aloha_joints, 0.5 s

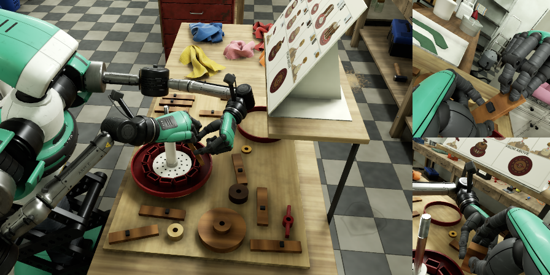R joints 129 63 -91 121 90 -44 44, 521 -67 228, 16 46 -87, 84 40 36, 19, tips 15 28 124, 24 62 126, 6 63 125, -10 40 66, -21 39 60. L joints 98 10 -67 39 143 -92 -6, 548 -53 175, -85 -39 -35, -41 91 -3, 13, tips 15 -27 124, 15 -66 125, 6 -45 62, -10 -42 56, -22 -42 51. Torso joints 153. Base. Camera 652 -749 826, -8 75 -66, 99 10 -1
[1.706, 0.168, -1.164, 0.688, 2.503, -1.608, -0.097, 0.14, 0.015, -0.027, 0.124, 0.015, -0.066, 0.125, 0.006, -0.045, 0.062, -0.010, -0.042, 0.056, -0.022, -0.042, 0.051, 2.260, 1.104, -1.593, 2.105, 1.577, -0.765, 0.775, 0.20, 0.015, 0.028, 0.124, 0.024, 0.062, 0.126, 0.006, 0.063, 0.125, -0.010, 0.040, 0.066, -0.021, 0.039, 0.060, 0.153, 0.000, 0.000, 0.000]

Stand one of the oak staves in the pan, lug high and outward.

[1.706, 0.168, -1.164, 0.689, 2.504, -1.609, -0.097, 0.00, 0.017, -0.050, 0.117, 0.019, -0.042, 0.117, 0.006, -0.044, 0.063, -0.011, -0.042, 0.056, -0.021, -0.042, 0.051, 2.254, 1.101, -1.596, 2.107, 1.564, -0.758, 0.785, 0.05, 0.015, 0.033, 0.124, 0.024, 0.054, 0.125, 0.006, 0.053, 0.126, -0.010, 0.041, 0.066, -0.021, 0.039, 0.059, 0.153, 0.000, 0.000, 0.000]
